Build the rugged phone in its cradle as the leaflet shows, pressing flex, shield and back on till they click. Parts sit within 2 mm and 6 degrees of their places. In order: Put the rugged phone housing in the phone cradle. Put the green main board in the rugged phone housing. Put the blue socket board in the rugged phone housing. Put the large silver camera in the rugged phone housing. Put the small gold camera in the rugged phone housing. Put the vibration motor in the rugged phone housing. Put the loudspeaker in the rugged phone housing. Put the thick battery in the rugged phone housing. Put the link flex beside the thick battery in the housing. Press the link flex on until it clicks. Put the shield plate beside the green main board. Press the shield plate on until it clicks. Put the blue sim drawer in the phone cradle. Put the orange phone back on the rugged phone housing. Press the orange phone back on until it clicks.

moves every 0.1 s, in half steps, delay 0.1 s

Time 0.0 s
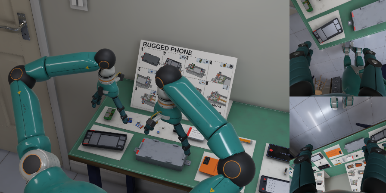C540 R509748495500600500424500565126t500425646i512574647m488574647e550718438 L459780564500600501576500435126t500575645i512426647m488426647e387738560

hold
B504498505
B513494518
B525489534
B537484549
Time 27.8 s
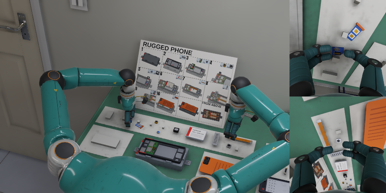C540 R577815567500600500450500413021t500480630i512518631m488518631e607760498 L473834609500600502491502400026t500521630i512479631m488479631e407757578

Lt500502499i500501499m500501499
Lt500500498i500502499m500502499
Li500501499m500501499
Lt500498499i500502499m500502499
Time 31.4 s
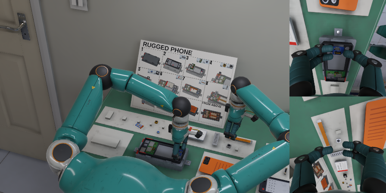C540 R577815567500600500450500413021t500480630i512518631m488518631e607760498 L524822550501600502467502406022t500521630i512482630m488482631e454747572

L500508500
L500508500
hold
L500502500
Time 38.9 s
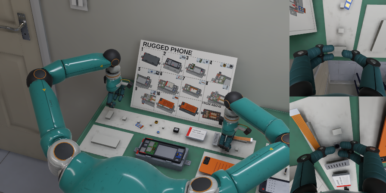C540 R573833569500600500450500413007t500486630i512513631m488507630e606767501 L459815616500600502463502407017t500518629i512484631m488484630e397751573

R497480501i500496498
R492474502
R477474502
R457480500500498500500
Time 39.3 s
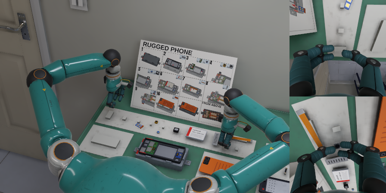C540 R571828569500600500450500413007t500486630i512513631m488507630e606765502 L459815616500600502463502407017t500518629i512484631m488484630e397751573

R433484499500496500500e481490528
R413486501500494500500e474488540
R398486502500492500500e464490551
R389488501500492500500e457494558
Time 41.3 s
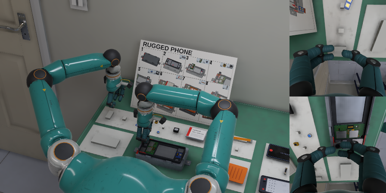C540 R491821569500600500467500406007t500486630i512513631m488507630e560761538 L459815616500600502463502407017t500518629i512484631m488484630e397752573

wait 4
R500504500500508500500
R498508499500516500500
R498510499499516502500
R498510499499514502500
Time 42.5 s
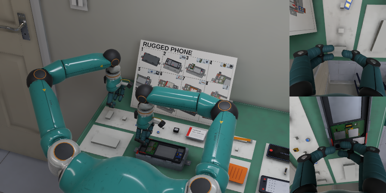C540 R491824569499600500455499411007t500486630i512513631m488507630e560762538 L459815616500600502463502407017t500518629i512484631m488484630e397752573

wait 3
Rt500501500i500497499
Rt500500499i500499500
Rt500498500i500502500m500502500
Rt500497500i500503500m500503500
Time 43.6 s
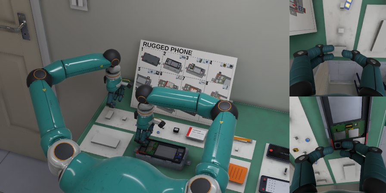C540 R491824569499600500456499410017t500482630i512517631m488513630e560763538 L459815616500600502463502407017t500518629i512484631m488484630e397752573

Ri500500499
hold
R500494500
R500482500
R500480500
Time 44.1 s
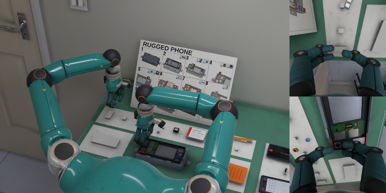C540 R491824569499600500456499410019t500481630i512517631m488517631e560762538 L459815616500600502463502407017t500518629i512484631m488484630e397752573

Re498486499
hold
R500500500
hold
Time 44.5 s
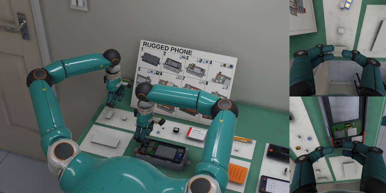C540 R491821569499600500456499410019t500481630i512517631m488517631e560760538 L459815616500600502463502407017t500518629i512484631m488484630e397751573

hold
R524498499t500497500i500503500m500504500 L523504494
R550496500500498500500 L547510488
R578494501500496500500 L573514481
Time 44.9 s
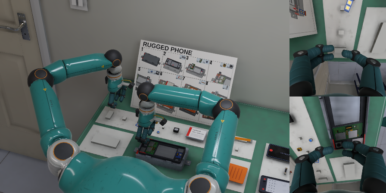C540 R494821569499600500456500410021t500480630i512518631m488518631e561760537 L462815615501600502463502407017t500518629i512484631m488484630e398751574

R595494501498494499500 L590518476
R610492500498494499500e582496456 L604522470
R618490499500494500500e586496446 L608524471
R625490499500494500500e582498441 L602522472500502500500
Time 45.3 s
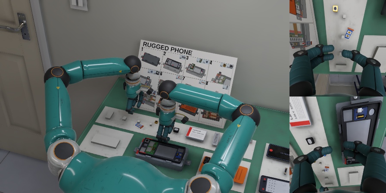C540 R515819569500600499459499409025t500479630i512520631m488521631e577760530 L482820610500600502463502407017t500518629i512484631m488484630e412753578

R625492499500494500500e574498439 L590520476e579508507
R623490499500494500500 L570516481e559502501
R624490500501494498500 L550520485
R623492499501494498500 L531528489
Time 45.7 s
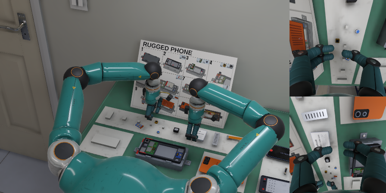C540 R542817569499600500464500407025t500479630i512520631m488521631e593760517 L500824605500600502462502408017t500518629i512484631m488484630e429754580

R621492501500494500500 L519528496
R612490502500494500500 L508518498
R597492502499494497500
R575494499499496497500e515496474
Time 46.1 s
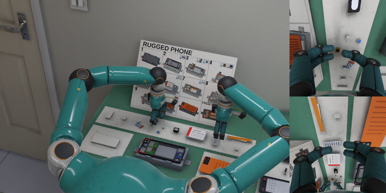C540 R567815570499600500468500405025t500479630i512520631m488521631e603761504 L504829604500600502462502408017t500518629i512484631m488484630e433757580

R552496501500498500500e509496482
R528496502e505496489
hold
R500498500
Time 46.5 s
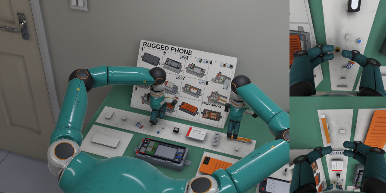C540 R577815570499600500469500405025t500479630i512520631m488521631e606760500 L504829604500600502462502408017t500518629i512484631m488484630e433758580

hold
R500502500
hold
hold
hold
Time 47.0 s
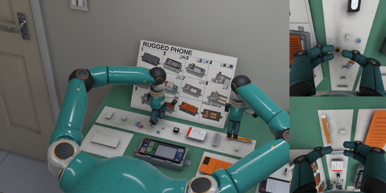C540 R577815570500600500469500405025t500479630i512520631m488521631e606760500 L504828604500600502462502408017t500518629i512484631m488484630e433757580

hold
R500502500 L500508500
L500516500
L500522500
L502520501
L500512500
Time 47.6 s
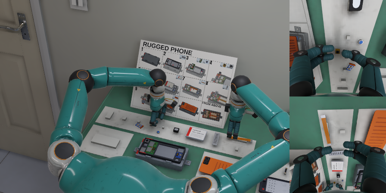C540 R577815570500600500469500405025t500479630i512520631m488521631e606760500 L504831604500600502462502408017t500518629i512484631m488484630e433759580

hold
L500500500
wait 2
Lt500495500i500504500m500504500
Lt500494500i500505500m500505500
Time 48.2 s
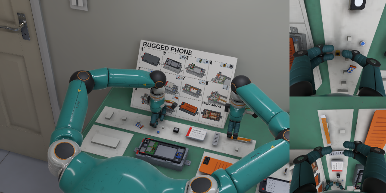C540 R577815570500600500469500405025t500479630i512520631m488521631e606760500 L504833604500600502462502408017t500518629i512484631m488484630e434760581

Li500505500
Lt500496500i500505500m500505500
Lt500497500i500505500m500505500
Lt500502500i500505500m500500501
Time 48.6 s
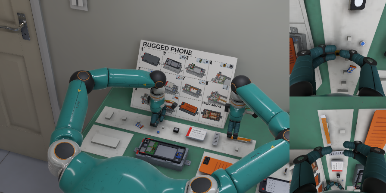C540 R577815570500600500469500405025t500479630i512520631m488521631e606760500 L504833604500600502462502408006t500512630i512489631m488488631e434760581

Li500505500
Lt500499499i500500499m500502499
Lt500496498i500500499m500503498
Li500500499
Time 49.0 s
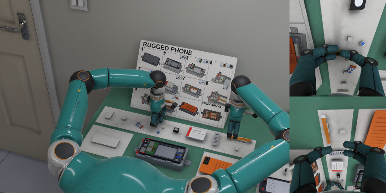C540 R577815570500600500469500405025t500479630i512520631m488521631e606760500 L504833604500600502462502408004t500513629i512493630m488489631e434760581

Lt500499499m500501499
Lt500498499i500502500m500503499
Lm500504498
hold
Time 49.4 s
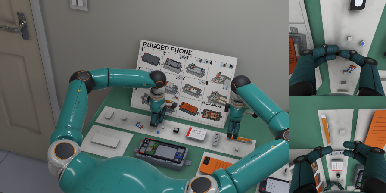C540 R577815570500600500469500405025t500479630i512520631m488521631e606760500 L504833604500600502462502408003t500512629i512494630m488489631e434760581

L500498500
L500492500
L500484500t500497499
L499476494
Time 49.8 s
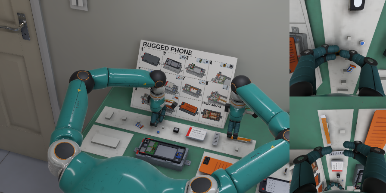C540 R577815570500600500469500405025t500479630i512520631m488521631e606760500 L504832604500600502462502408003t500512629i512495630m488489631e434759580

L496472488
L491474470500498500500
L485478450
L480478429500498500500e467468492
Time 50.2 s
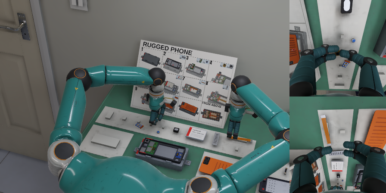C540 R577815570500600500469500405025t500479630i512520631m488521631e606760500 L503826599501600502463502407003t500512630i512495630m488489631e431756580

L475478414498496499500e463464490
L473478406497496501500
L472478408499496502500
L477482418
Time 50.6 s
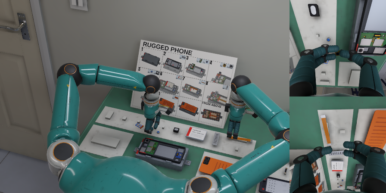C540 R577815570500600500469500405025t500479630i512520631m488521631e606760500 L497821581501600502465503406003t500512630i512495630m488489631e424750578

L482488433497498501500
L485494450497498501500
L489498462
L493506474
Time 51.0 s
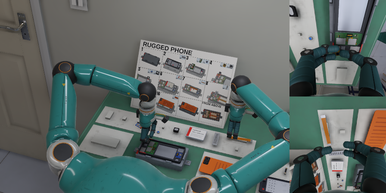C540 R577815570500600500469500405025t500479630i512520631m488521631e606760500 L494819567501600502466502406003t500512630i512495630m488489631e421746577

L497514486e503498499
L499514494
hold
hold
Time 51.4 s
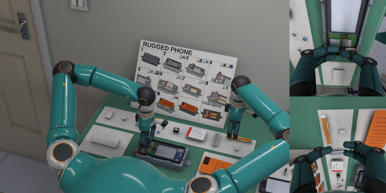C540 R577815570500600500469500405025t500479630i512520631m488521631e606760500 L493821565501600502466502406003t500512630i512495630m488489631e421746577

hold
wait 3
L500504500500508500500
L498506499500516500500
L499508497500520500500
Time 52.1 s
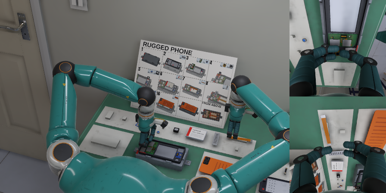C540 R577815570500600500469500405025t500479630i512520631m488521631e606760500 L493822565501600502463502407003t500512630i512495630m488489631e421746577

L500508500502520501500
L500510500
L500510500500504500500
hold
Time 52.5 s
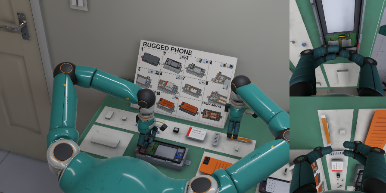C540 R577815570500600500469500405025t500479630i512520631m488521631e606760500 L493824564501600502453502412003t500512630i512495630m488489631e421748577

L500502500
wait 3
Lt500498499m500502500
Lt500501500m500501500
Lt500502500i500498500m500498500
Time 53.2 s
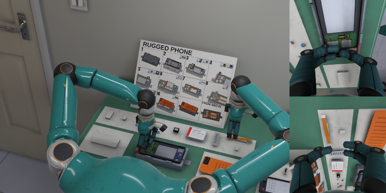C540 R577815570500600500469500405025t500479630i512520631m488521631e606760500 L493824564501600502453502412003t500512630i512495630m488489631e421748578

Lt500503500i500497500m500497499
Lt500505500i500491500m500494500
Lt500503500m500497500
Li500493501
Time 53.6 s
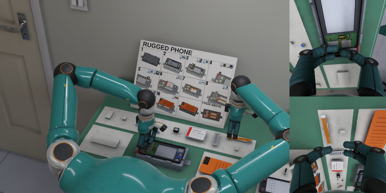C540 R577815570500600500469500405025t500479630i512520631m488521631e606760500 L493824564501600502453502412008t500515630i512492630m488486631e421748578

hold
L500494500
L500482500
L500480500
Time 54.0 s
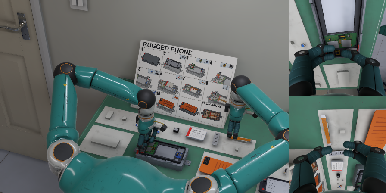C540 R577815570500600500469500405025t500479630i512520631m488521631e606760500 L493824564501600502453502412014t500516630i512485630m488485631e421748577

hold
hold
hold
hold
hold
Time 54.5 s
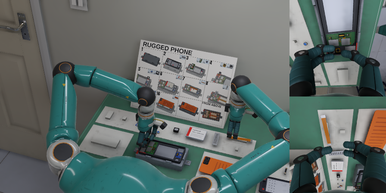C540 R577815570500600500469500405025t500479630i512520631m488521631e606760500 L493821564501600502453502412014t500516630i512485631m488485631e421747577

L506496513500498500500t500501500i500498500m500499500
L511492527500490500500
L514494533500470500500e508494498
L515498536500450500500e511492498
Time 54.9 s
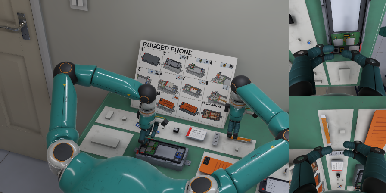C540 R577815570500600500469500405025t500479630i512520631m488521631e606760500 L495820568501600502458502409016t500517630i512484631m488484631e421747577

L520500546500436500500e517496499
L523500556500428500500
L524502554500428500500
L519506548500432500500
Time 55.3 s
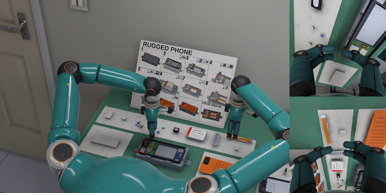C540 R577815570500600500469500405025t500479630i512520631m488521631e606760500 L499820578500600501505501400016t500517630i512483631m488484631e425746577

L515508536501444498500
L511508527503458499500
L511516524502476501500
L509526523500492500500
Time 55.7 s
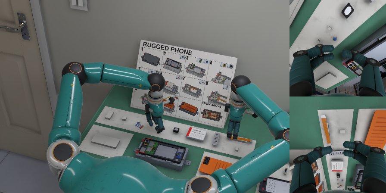C540 R577815570500600500469500405025t500479630i512520631m488521631e606760500 L502822586499600502542502409016t500517630i512483631m488484631e429748577

L506532516e508510503
L503532507e503508502
L502520501
hold
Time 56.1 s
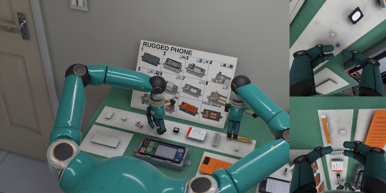C540 R577815570500600500469500405025t500479630i512520631m488521631e606760500 L503828589499600501543502410016t500517630i512483631m488484631e431750578

hold
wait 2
L500508500
L500516500
L499522502
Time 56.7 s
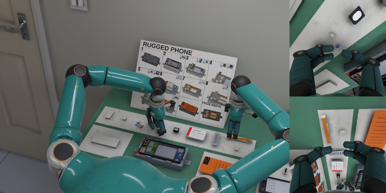C540 R577815570500600500469500405025t500479630i512520631m488521631e606760500 L503830589499600502543502410016t500517630i512483631m488484631e431751579

L499520502
L500512500
hold
hold
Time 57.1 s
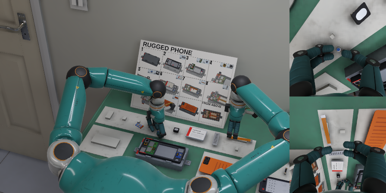C540 R577815570500600500469500405025t500479630i512520631m488521631e606760500 L503833589499600502543502410016t500517630i512483631m488484631e432753579

Lt500495500i500504500m500505500
Lt500494500i500505500m500506500
Li500505500
Lt500496500i500505500m500506499
Lt500497500i500505500m500506499
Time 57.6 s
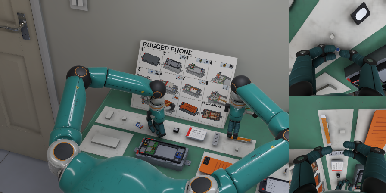C540 R577815570500600500469500405025t500479630i512520631m488521631e606760500 L503833589499600502543502410006t500512630i512488631m488489631e432753579

Lt500502500i500501500m500506500
Lt500500499i500501499m500500499
Lt500498497i500503498m500500499
Lt500496498i500503499m500500499
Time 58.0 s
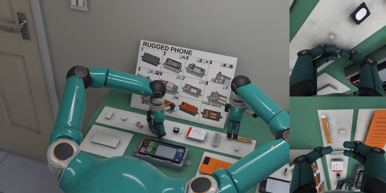C540 R577815570500600500469500405025t500479630i512520631m488521631e606760500 L503833589499600502543502410004t500512630i512489631m488494630e432753579

hold
Li500504498
L500492500m500501500
L500482500
